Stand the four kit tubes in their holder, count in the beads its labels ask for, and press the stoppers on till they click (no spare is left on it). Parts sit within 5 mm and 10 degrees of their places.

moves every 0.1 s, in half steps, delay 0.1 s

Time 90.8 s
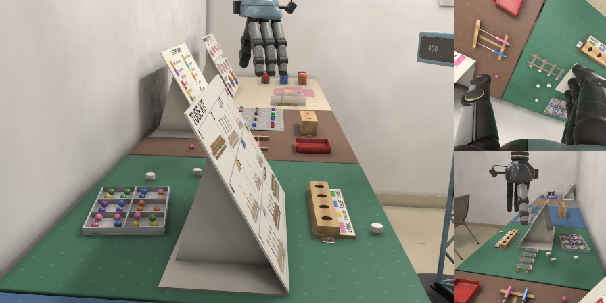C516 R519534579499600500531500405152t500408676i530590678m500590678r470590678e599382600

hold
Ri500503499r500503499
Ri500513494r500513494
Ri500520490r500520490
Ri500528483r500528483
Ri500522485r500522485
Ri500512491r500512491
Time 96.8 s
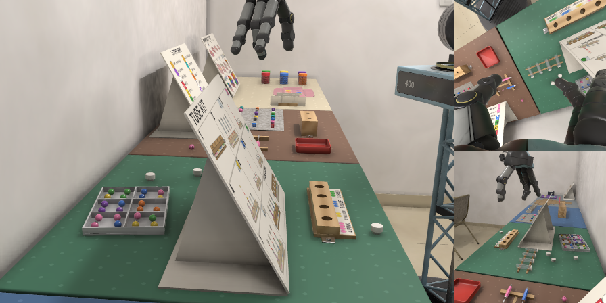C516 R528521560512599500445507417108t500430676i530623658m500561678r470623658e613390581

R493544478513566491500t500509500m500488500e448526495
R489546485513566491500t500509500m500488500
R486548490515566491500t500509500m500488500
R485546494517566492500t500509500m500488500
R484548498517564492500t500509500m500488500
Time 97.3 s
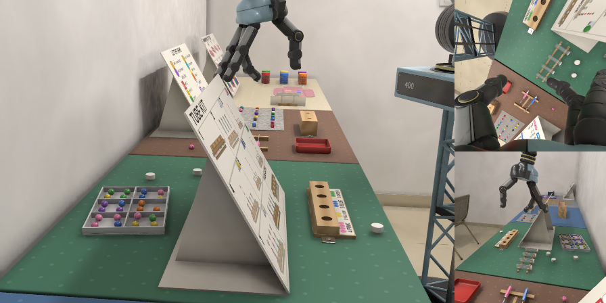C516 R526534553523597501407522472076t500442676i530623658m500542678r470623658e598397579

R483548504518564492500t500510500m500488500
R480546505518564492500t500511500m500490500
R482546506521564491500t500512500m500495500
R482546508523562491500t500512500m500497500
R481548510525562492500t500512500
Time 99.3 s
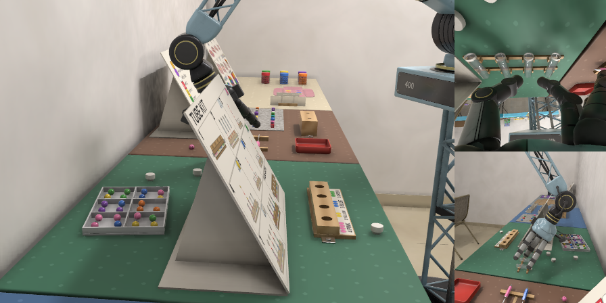C516 R512584560551586501511492599027t500473676i530625657m500524678r470625657e552436558

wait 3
R500512498
R500526498
R499536498
R499536498t500503500m500498500
R499528498t500506500m500495500
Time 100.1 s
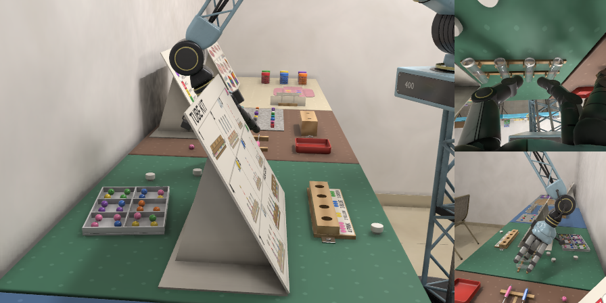C516 R512589560551586501511492599027t500473676i530625657m500524678r470625657e550439557

R500520498
R500510500t500506500m500495500
Rt500506500m500495500
Rt500503500m500499500
Rt500503498i500499501m500495498r500499501
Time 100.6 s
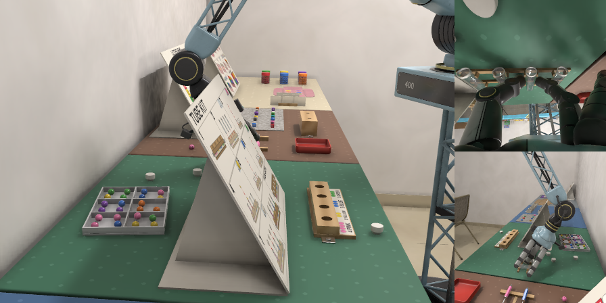C516 R512593560551586501511492599016t500480676i530625657m500519679r470625657e548442557

Rt500505497i500494505m500490496r500494505
Rt500507497i500493506m500487495r500493506
Ri500493506r500493506
Ri500492506r500492506
R500498500i500492506r500492506
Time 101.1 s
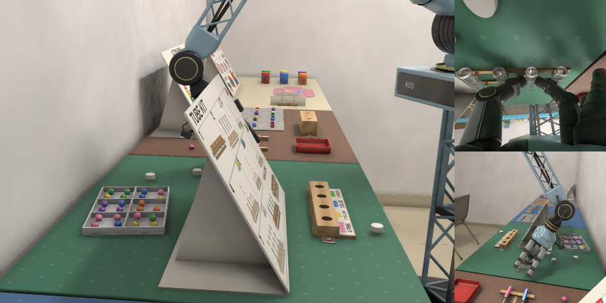C516 R512593560551586501511492599014t500481676i530619662m500518678r470619662e548442557

R500486500i500492506r500492506
R500470500500496502500i500492505r500492505
R504450501495480503500i500492505r500492505
R508434502488460505500
R513426505483440504500i500494503r500494503
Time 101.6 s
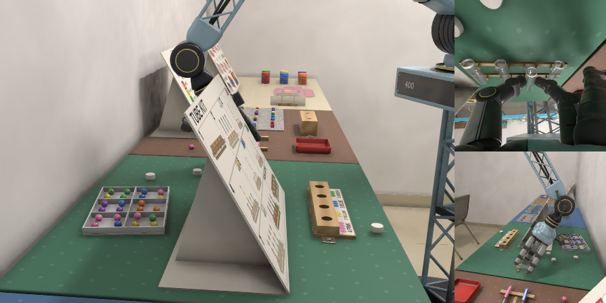C516 R512587560550587503505494600014t500481676i530606671m500518678r470606671e551437557

R518426509479428503500e552432522
R523432508479424501500e554436524
R527436509482424499500i500496502r500496502
R529442507484422498500
R530446506485422496500
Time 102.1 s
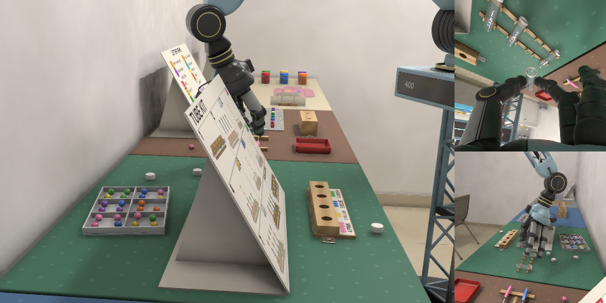C516 R517569562540590516445510583014t500481676i530600674m500518678r470600674e565420561

R532450502487422493500i500497501r500497501
R533452498490422489500
R533454492491422487500
R532456488493422486500
R533460484496422484500
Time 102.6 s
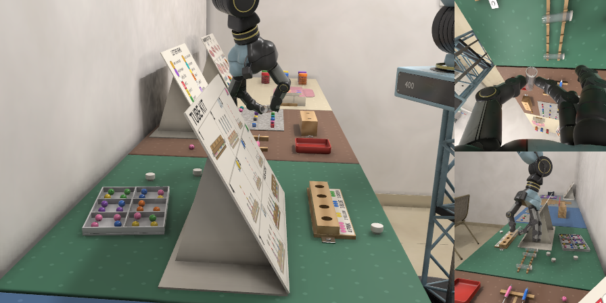C516 R525556562529591531405522523014t500481676i530595676m500518678r470595676e581407564

R533464477497422481500
R532468473499422479500e535480501
R530470471502424478500
R529474466502426476500
R529480460505426472500
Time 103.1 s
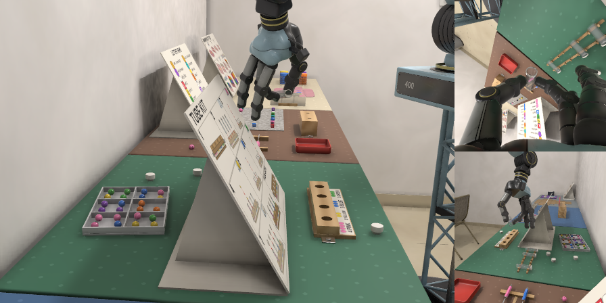C516 R534546556516588545419537455014t500481676i530595676m500518678r470595676e592400563

R525484457507426471500
R524490455510426469500
R524494455510428468500
R523500452513430466500
R521504452515430465500
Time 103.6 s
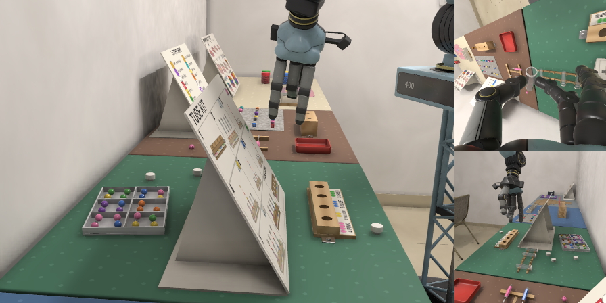C516 R540542545503582557477556420014t500481676i530595676m500518678r470595676e595400559

R521508450517432465500
R521514452518434463500
R521520452521434460500e463530466
R518526453523436458500e454538461
R516532453525436459500
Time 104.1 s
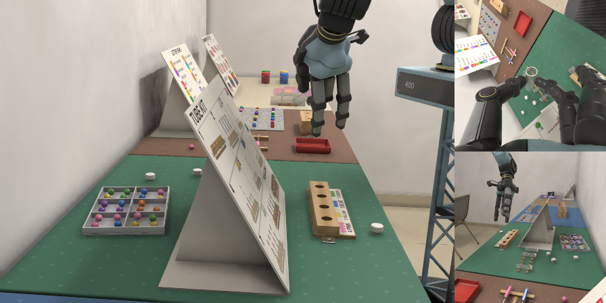C516 R545544533491575566539564434014t500481676i530595676m500518678r470595676e589405550

R518538455527438457500
R517544459530440456500
R514552462530444454500
R513558466532444455500
R514566470535446453500
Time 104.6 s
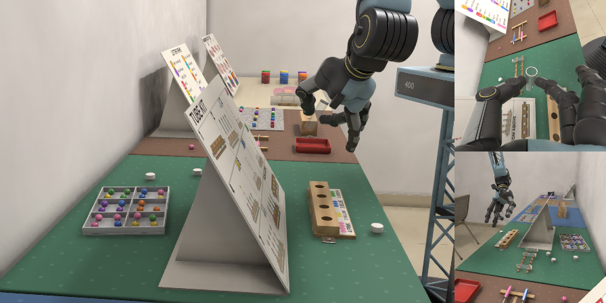C516 R550555521477562575590543492014t500481676i530595676m500518678r470595676e576418536

R513572474535450453500e448588437
R509576482531458460500e450588444
R505576489524468471500
R504560493512482485500
R501540496503494495500
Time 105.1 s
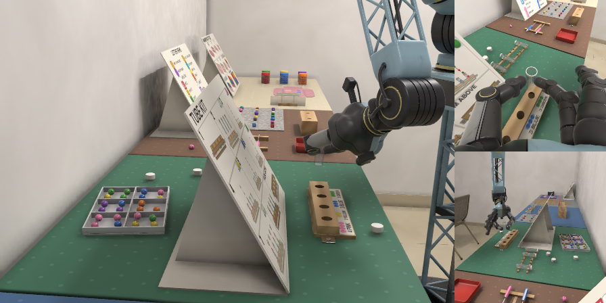C516 R552572515467551579593505535014t500481676i530595676m500518678r470595676e564441520

R500518500
hold
hold
hold
hold
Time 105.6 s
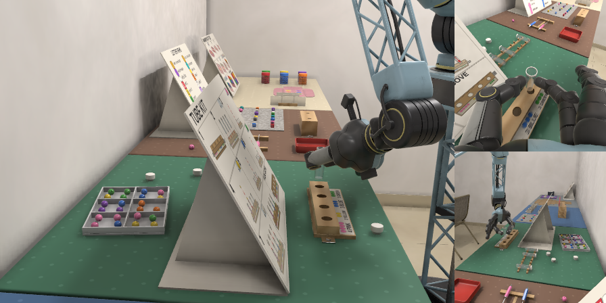C516 R552579514465550580592500540014t500481676i530595676m500518678r470595676e562445517

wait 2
R501502502
R505506503
R506508501
R504510501
R500510500
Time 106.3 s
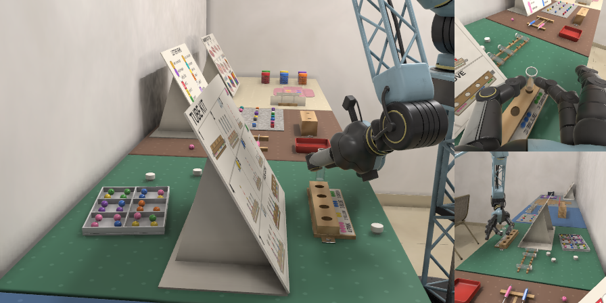C516 R553581515465550579592500540014t500481676i530595676m500518678r470595676e562446517

R500512500
R500512500
R500512500
R500510500
R502510500
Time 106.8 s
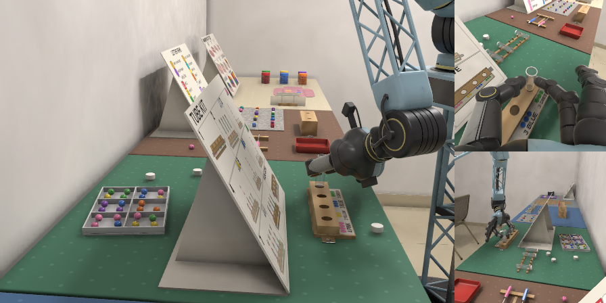C516 R553584515465550579592500540014t500481676i530595676m500518678r470595676e561448515

R502512500
R500512500
R500512500
R500512500
R500510500
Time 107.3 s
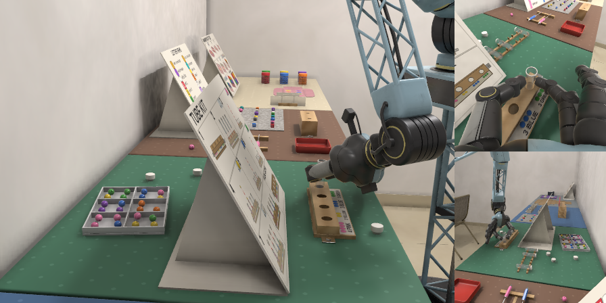C516 R553587515465550580592500540014t500481676i530595676m500518678r470595676e560451514

hold
hold
R500498500t500506498i500499500m500490496r500499500
Rt500503499m500496498
R500498502t500499500i500501500m500501500r500501500
Ri500501500r500501500
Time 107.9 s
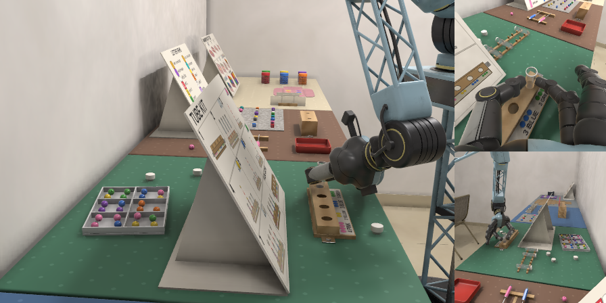C516 R553588515465550579592500540014t500481676i530594676m500518678r470594676e560452514

R500498500t500499500
R500496498t500499500m500501500
R505478489t500497500m500502500e505488505
R510454478497502503500t500498500e514470510
R517424467487516517500t500495500i500503498m500504500r500503498
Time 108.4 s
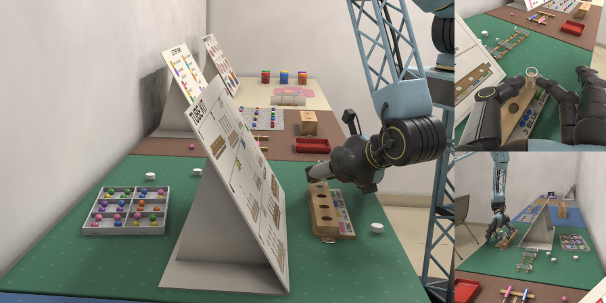C516 R553586514465550579592500540019t500478676i530595676m500521678r470595676e560451514

R517404465475530535500i500516491m500503500r500516491
R515398475465542547500i500520489r500520489
R509402490462550552500i500519488r500519488
R499410510461556554500i500514490r500514490
R494418525463560555500i500506495r500505495e559412569
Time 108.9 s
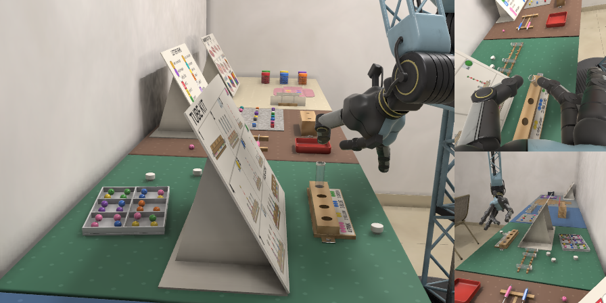C516 R557563507470558576593536509027t500474676i530616665m500524678r470616665e574428522

R488430538464562553500r500505496e556422572
R484442547466562551500i500505496r500505496e556430570
R480454555467564549500i500505496e556438564
R479462559469566548500r500505496e553446561
R476470560472566546500
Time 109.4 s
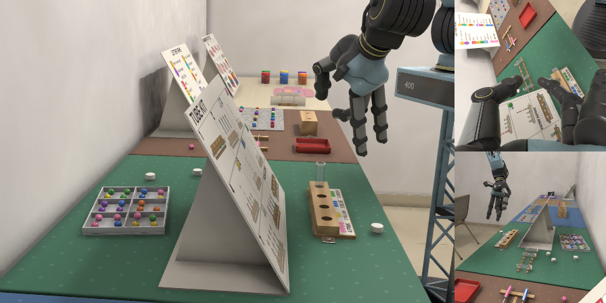C516 R555546515479569569559566453027t500474676i530622660m500524678r470620661e590408540

R474476561472568544500i500502498
R472482561475570543500
R471488563475572543500r500501499
R470494560477572542500
R468498560480574538500
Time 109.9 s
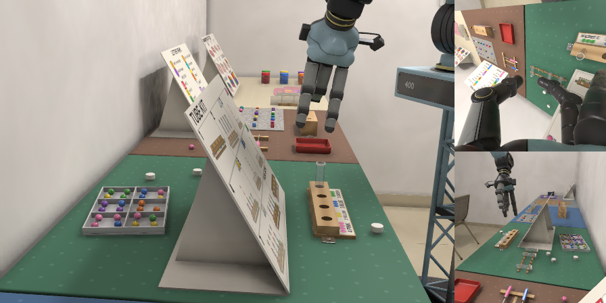C516 R547540533490580559480557420027t500474676i530623659m500524678r470624657e601398553

R467502558480576536500
R465506555483578535500
R465510555485578533500
R464516553486578531500
R460522550488580530500
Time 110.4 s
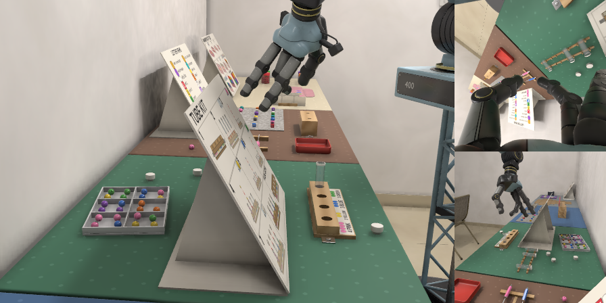C516 R539541548500587549417527452027t500474676i530623659m500524678r470625657e603396560

R460524550489582528500
R459532547491582527500e463514515
R459536545494582525500e455518513
R459542541495582521500e450524508
R460548537495584519500e447530505
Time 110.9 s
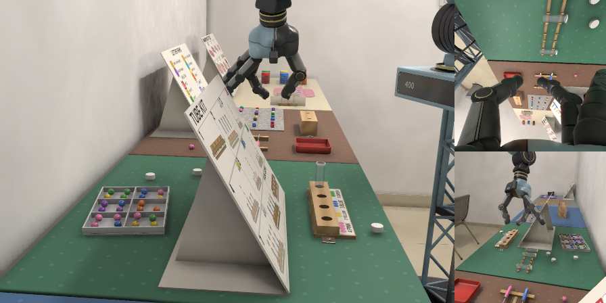C516 R528549561510593536403502524027t500474676i530623659m500524678r470625657e594399563

R462556536497584518500e442536502
R464562534500584516500e438540501
R466570528503584513500
R469578525503586511500
R474586520504582509500
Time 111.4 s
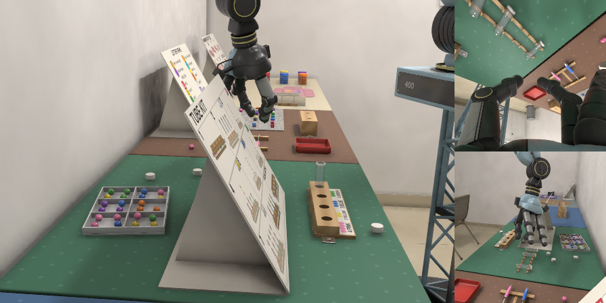C516 R518564570521595523449490585027t500474676i530623659m500524678r470625657e578409563

R483588516505574505500
R491572510503550503500
R495548505501524502500
R500520502
R502506500
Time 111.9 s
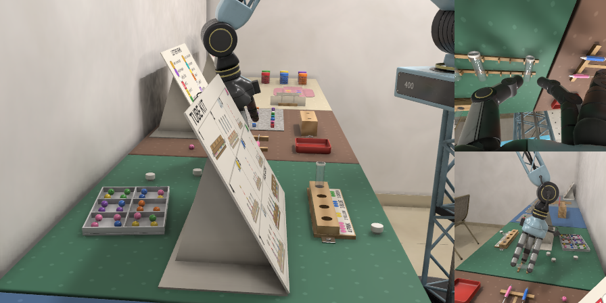C516 R514584573527595513502486599027t500474676i530623659m500524678r470625657e562423562

hold
hold
hold
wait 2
R500510498
R500522498
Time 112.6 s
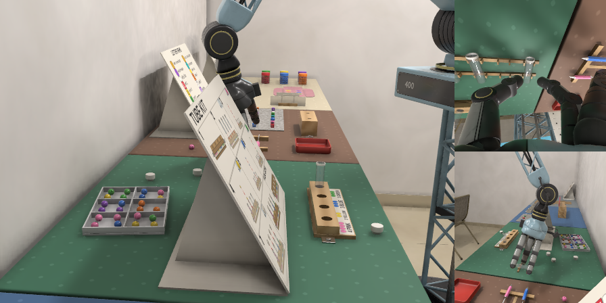C516 R514585573527596513502486599027t500474676i530623659m500524678r470625657e562423562

R500530500
R500532500t500502500i500502498m500498500
R500526500t500505500m500495500e484514504
R498516500t500505500e491508504
R500508500t500505500m500495500e498504501
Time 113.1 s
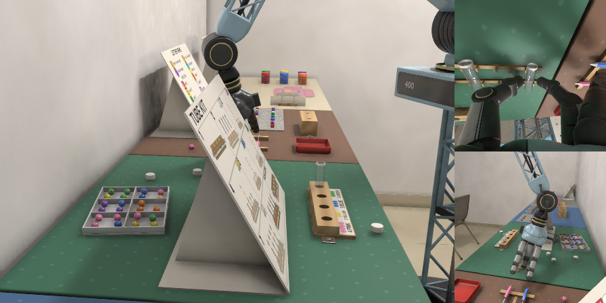C516 R514592573527595513502486599024t500475676i530622659m500523678r470625657e558428561

Rt500505500m500495500e500502500
Rt500505500m500495500
Rt500501499m500498499
Rt500503498i500501499m500493497r500497502
Rt500506497i500497502m500489495r500493506
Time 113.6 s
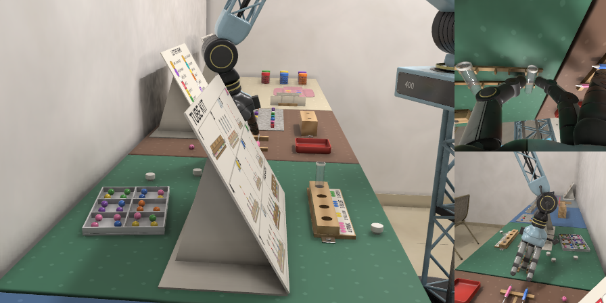C516 R514593573526596513502486599015t500480676i530622659m500519679r470625657e557428561

Rt500507497i500493506m500488495r500493506
Ri500492506r500492506
R500496500i500494504r500492506
R500484500i500495503r500492506
R500468500500496500500i500493504r500492505
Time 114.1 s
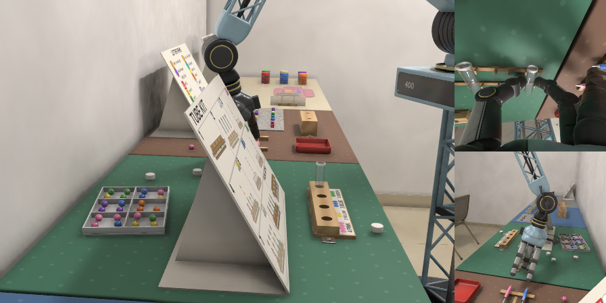C516 R514592573527596513502486599013t500481675i530612668m500518678r470614665e558428561

R505446497500478500500i500492505r500492505
R510428494498456500500i500492505r500492505
R518420488499436496500i500493504r500492505
R523422483500424492500
R526428478502418490500
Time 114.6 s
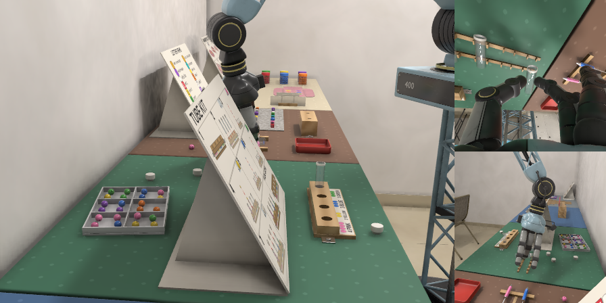C516 R515580572523596517480487597013t500481675i530602673m500518678r470604672e568418561

R531434477503418486500e561454497
R533440475506420483500e554462497
R534448474507420481500
R535452470507422479500
R535454470510422478500
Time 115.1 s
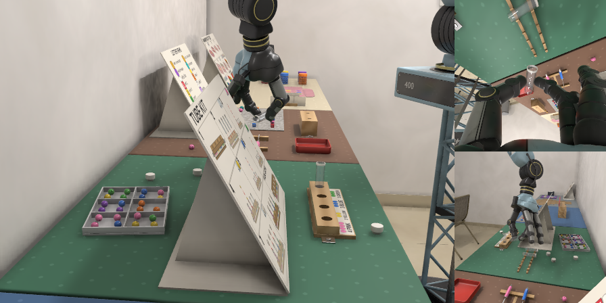C516 R523562566514593534418491557013t500481675i530599675m500518678r470599675e585406560

R535460468513424474500
R536464464513424472500
R532466463514426469500
R532468463517428467500
R531472460519430466500
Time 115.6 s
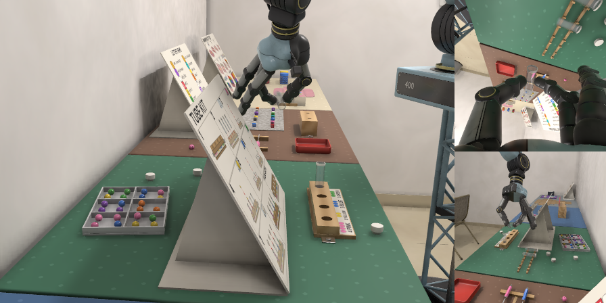C516 R533550557502586551403513481013t500481675i530599675m500518678r470599675e595400557

R532476457520430464500
R528480454523432460500
R525484451525434459500e489510477
R524490448525436457500e482514473
R522494446525436457500e480518466
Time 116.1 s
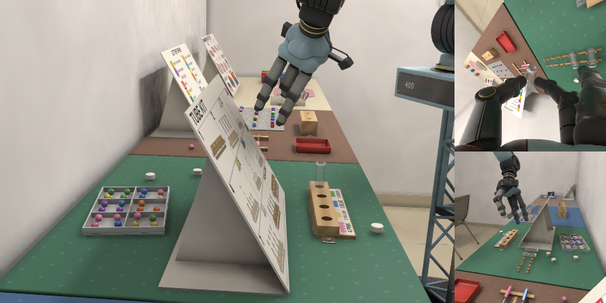C516 R541543545492576564443549435013t500481675i530599675m500518678r470599675e598400551

R519498443528438456500
R517504442531440452500
R514510444531444450500
R514516444531446450500
R512520443534446449500
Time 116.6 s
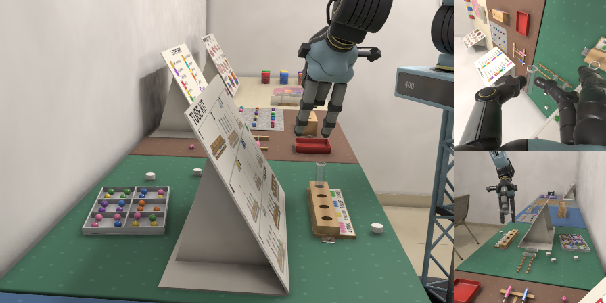C516 R546543531482564575510577437013t500481675i530599675m500518678r470599675e591407541

R511524443536448447500
R511530443539452446500
R510536445539454446500
R510542447539456444500e452578436
R511546449542458443500e452584436
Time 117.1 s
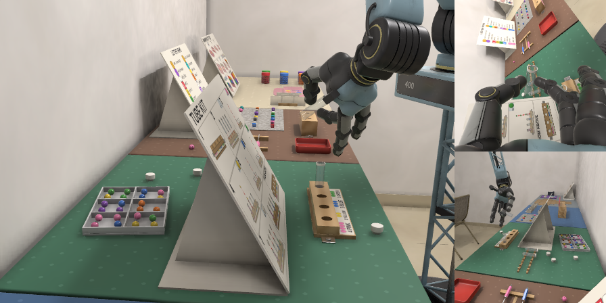C516 R548550516473549583569570481013t500481675i530599675m500518678r470599675e580422525

R510556451542460443500e457594433
R508564454544464443500
R508572461543468443500
R507576465543470445500
R506576475534478457500e496588435
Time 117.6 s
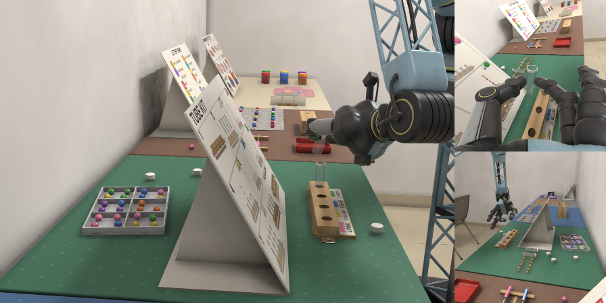C516 R551565503465532588593521529013t500481675i530599675m500518678r470599675e568447508

R504572485522486471500e524562432
R501554494510492486500e530534448
R502534499503496497500e523518467
R500516500e512506486
R500506500e505500495
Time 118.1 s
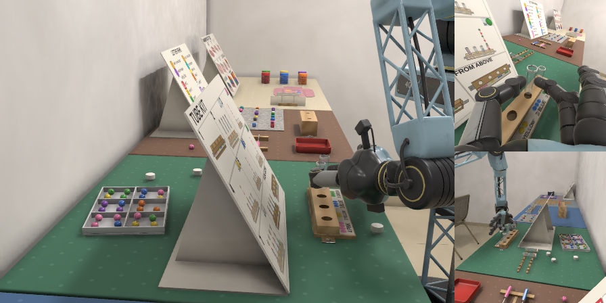C516 R552580499461524589591492541013t500481675i530599675m500518678r470599675e571462493

hold
hold
hold
hold
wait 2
R502504500
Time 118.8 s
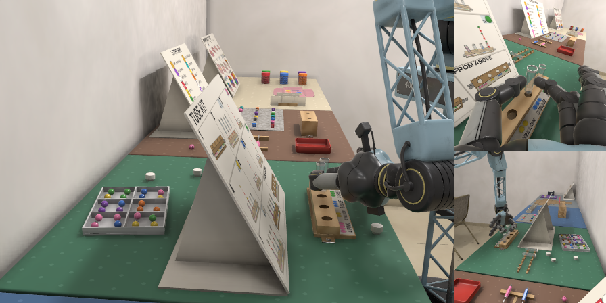C516 R552581499461524589591493542013t500481675i530599675m500518678r470599675e572462492

R501508502
R500508502
R500508500
R500510500
R500512500
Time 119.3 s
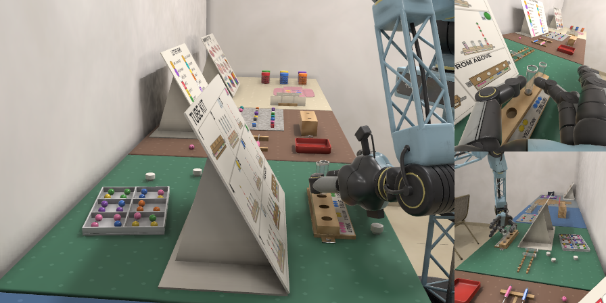C516 R552583499461524589591493541013t500481675i530599675m500518678r470599675e572464492

R500512502
R500512500
R500512500
R500512500
R500510502
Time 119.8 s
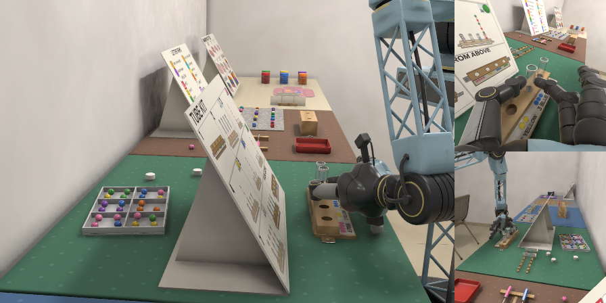C516 R552587499461524589591493541013t500481675i530599675m500517677r470599675e572467491

R500508500
R500506500
hold
hold
hold
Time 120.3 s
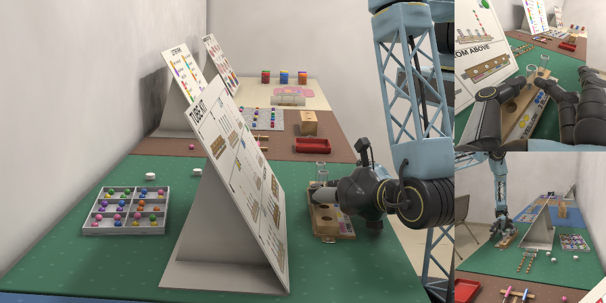C516 R552588499461524589591493541013t500481675i530599675m500517677r470599675e571468490

R500498500t500503499i500499500m500494498
R500496500t500501500i500499500m500499500
Rt500499500i500501500m500501500
Ri500501500
Rt500499500m500501500
R500496498t500499500
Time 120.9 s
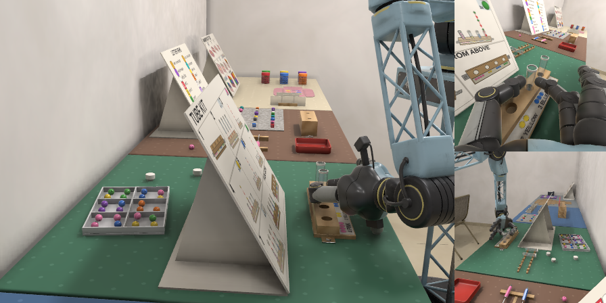C516 R552588499461524589591493542015t500480675i530599675m500519678r470599675e571468490

R507480487t500495500m500504500
R514458477498502501500t500498500i500507496m500501500r500507496e526464496
R525426475485510517500t500496500i500513492m500504500r500513492e540426506
R533400484473518532500t500497500i500514491r500515491
R532398502467524541500i500513491r500514490e533388548
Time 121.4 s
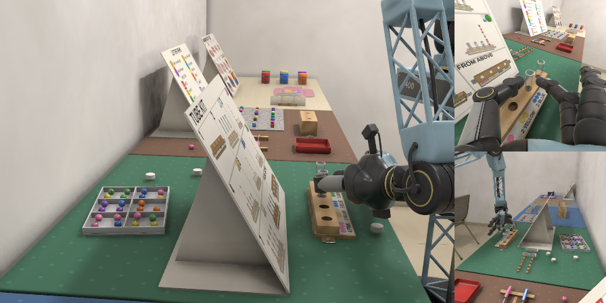C516 R555579495463526589592499539022t500476676i530605672m500521678r470605672e576460490

R526410519464528544500i500513490r500512491e523396562
R521418532463534546500i500510492m500501500r500509492e526398567
R516422541463538548500i500507494r500506495
R510428548464540551500r500503497
R503432554464544551500r500505496
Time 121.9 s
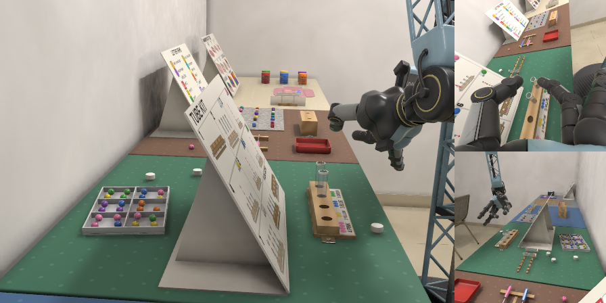C516 R562556500472542586589545507027t500474676i530623659m500524678r470621660e585431505

R499436560464550553500r500503497
R493440566463556555500
R488446569466558553500
R484452570468562552500
R477460573470564552500
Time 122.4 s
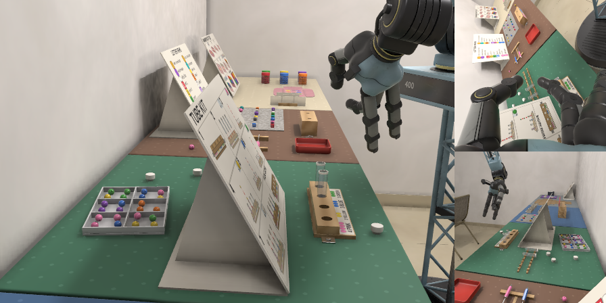C516 R561540516485559580548575454027t500474676i530624657m500524678r470625657e599408527

R471468573473566551500
R469474573475568547500
R465480572478572544500
R460486568481572543500
R454494567483574541500
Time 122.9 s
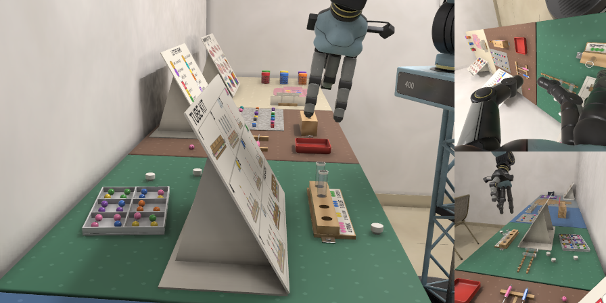C516 R554532535502574567474565429027t500474676i530624657m500524678r470625657e608397545

R453500564486576538500
R449510561489578534500
R446516558492580533500
R443524554494580531500
R441530547497582528500
